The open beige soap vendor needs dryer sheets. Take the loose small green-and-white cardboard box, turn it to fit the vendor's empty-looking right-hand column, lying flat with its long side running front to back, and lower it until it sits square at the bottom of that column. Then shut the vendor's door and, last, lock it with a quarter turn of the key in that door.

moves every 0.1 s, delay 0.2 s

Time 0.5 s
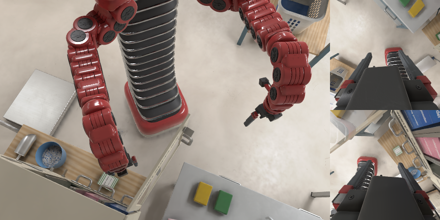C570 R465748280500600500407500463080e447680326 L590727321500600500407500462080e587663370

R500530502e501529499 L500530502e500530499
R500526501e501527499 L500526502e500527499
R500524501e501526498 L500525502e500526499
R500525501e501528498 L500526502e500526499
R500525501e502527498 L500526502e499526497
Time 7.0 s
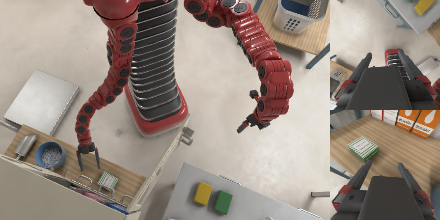C570 R404856293511557419401500487080e430798381 L590749321500600500407500463080e587687370

R524503494
R525500494
R525499494
R525499493
R523498491
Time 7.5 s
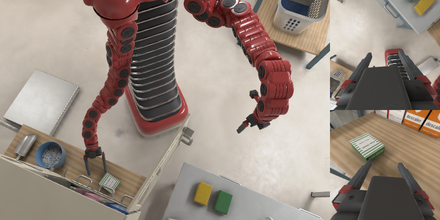C570 R413861288511557419401500486080e434799378 L590749321500600500407500463080e587687370

R522498490
R522498488
R521498487
R520498485
R519498484
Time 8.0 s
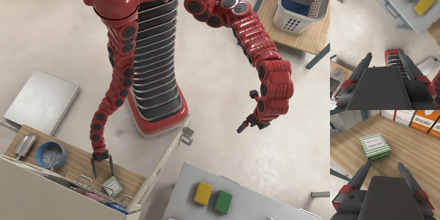C570 R423861284511557419401500486080e441799376 L590749321500600500407500463080e587687370

R518499484
R517499483
R514499485
R511497488
R512491499
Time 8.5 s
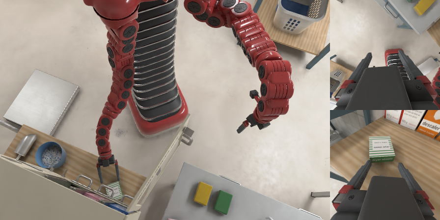C570 R431861277511557419401500486080e444798372 L590749321500600500407500463080e587687370

R511484509
R510481515
R507483514
R504489510
R502493505
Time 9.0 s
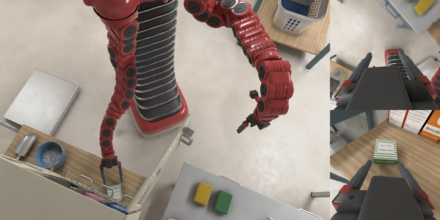C570 R436857276511557419401500486080e450797372 L590749321500600500407500463080e587687370

hold
hold
hold
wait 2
R497506496500498500500
R495513491500497500500
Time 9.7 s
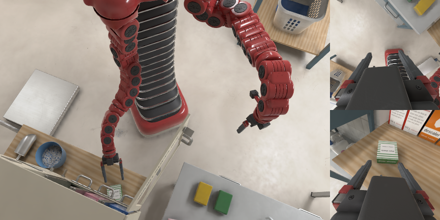C570 R437855279511557419401500486080e454797374 L590749321500600500407500463080e587687370

R494516487
R496512486
R500508486
R502505487
R502504490
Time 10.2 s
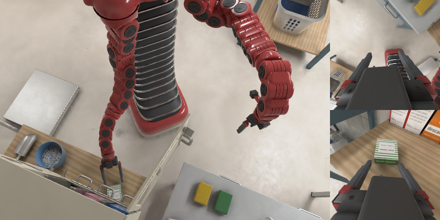C570 R436859275513557419401500484080e446797370 L590749321500600500407500463080e587687370

R501503493
hold
hold
R500499500
R500499500500500500497
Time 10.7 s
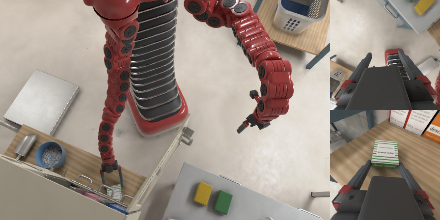C570 R436861270513557419401500484080e442795365 L590749321500600500407500463080e587687370

hold
hold
R500498501500500500497
hold
R500498501500500500497
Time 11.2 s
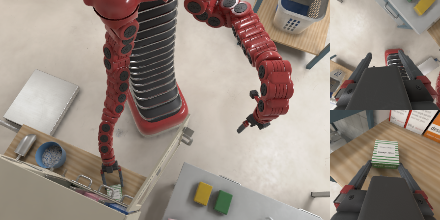C570 R436862270513557419401500484077e441795365 L590749321500600500407500463080e587687370

hold
hold
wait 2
R500491501
R501482501
R501469503e524494505
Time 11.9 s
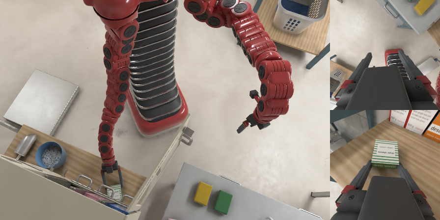C570 R436862270514557419401500484073e441795365 L590749321500600500407500463080e587687370

R500460507502502500500
R495451511504506500500
R494448517506508499500
R494446521507510499500
R492442522507510499500
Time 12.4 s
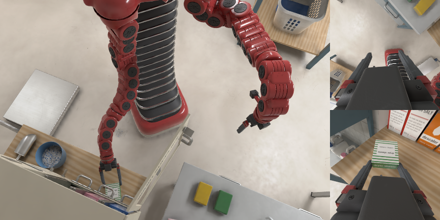C570 R436847272511560421401500486073e452792367 L590749321500600500407500462080e587687370

R493441523507511499500e535463497
R493438523507511499500
R494439524508511499500
R495439524508511499500
R496438522508511499500
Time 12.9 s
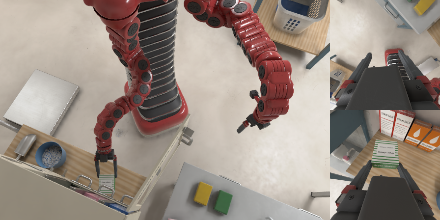C570 R433823282500568426400502502073e467779367 L590749321500600500407500463080e587687370

R496436519508511499500e517460485
R496435517508510499500e514458479
R497434515507510499500e514452474
R498434513507510499500e516445471
R498433511507511499500e518436469
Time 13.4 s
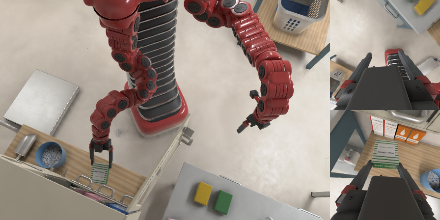C570 R431798291490576436402502518073e475763363 L590749321500600500407500463080e587687370

R499434511508510499500e517432469
R499433511508510499500e513432472 Le500499499
R499438509508509499500e510438476
R498446508506507500500e505451481
R498462505505505500500
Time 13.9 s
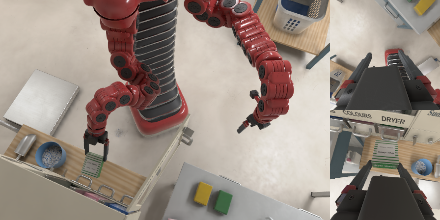C570 R430771296483583447406502534073e481738351 L590749321500600500407500463080e587687370

R498478503
R500490501
hold
hold
hold
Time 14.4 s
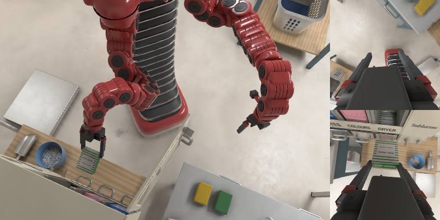C570 R429760298480586453408500539073e482725345 L590749321500600500407500463080e587687370

R499497501 L500498501
R499492501e501494501 L500492501e500495497
R499483501e501485501 L500483501e500486498
R500475501e501478500 L499475501e500478498
R500471501e501474500 L499471502e499473498
R500472501e501476500 L499473502e500474497
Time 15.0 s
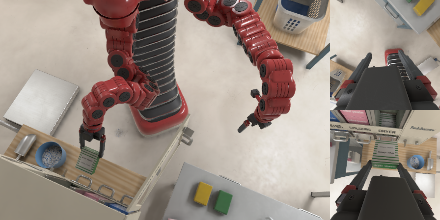C570 R429756298480586453408500539073e482723345 L590746321500600500407500463080e587685370

R499479501e501480501 L499479502e499478499
hold
hold
hold
hold
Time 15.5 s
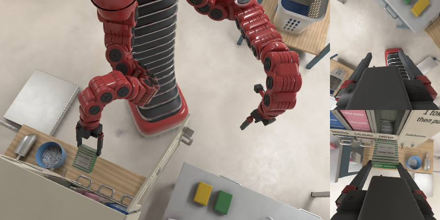C570 R429748298480586453408500539073e482713345 L590738321500600500407500463080e587676370

R496498492
R493498483501500500500 L500499501
R489498475502500499500
R488499474502500499500
R490499478
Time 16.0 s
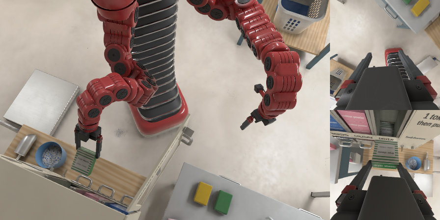C570 R428748294480586454408500539073e480714344 L590738321500600500407500463080e587675370

R492499484
R494499487
R494500487
R494502484
R492506481
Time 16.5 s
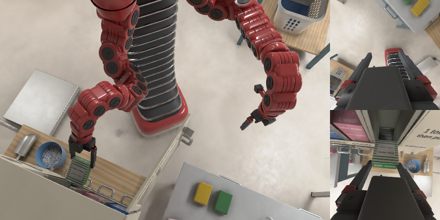C570 R424748286481587455408500539073e471715340 L590738321500600500407500463080e587675370

R490511478e477514490
R489515476e474515490
R489517476e473515490
R490518477
R492515481
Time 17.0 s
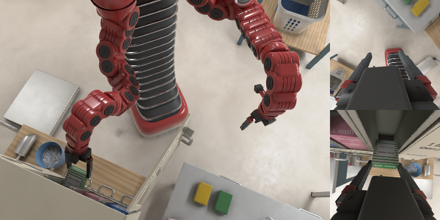C570 R420752276480587455408499539073e463718337 L590738321500600500407500463080e587675370

R495512486
R497508491
R498505495500500500507
R499502498
hold
